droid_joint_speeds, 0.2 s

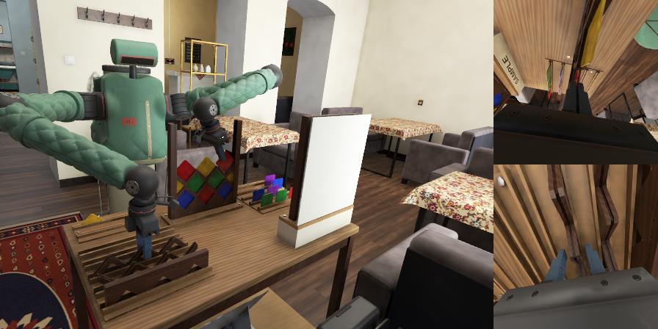R joints 98 27 -111 75 -79 75 126, 946 -140 44, 0 0 -100, 99 16 0, 36. L joints 120 38 -117 112 -78 98 165, 698 211 217, -7 40 -91, -99 -16 1, 2. Torso joints 524. Base. Camera 1699 -283 554, -81 50 -31, 50 86 8

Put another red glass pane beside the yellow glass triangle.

[0.00, 0.00, 0.00, 0.00, 0.00, 0.00, 0.00, 0.67, -0.03, 0.02, -0.02, 0.02, -0.04, -0.03, 0.01, 1.00, 0.000, 0.000, 0.000, 0.00]
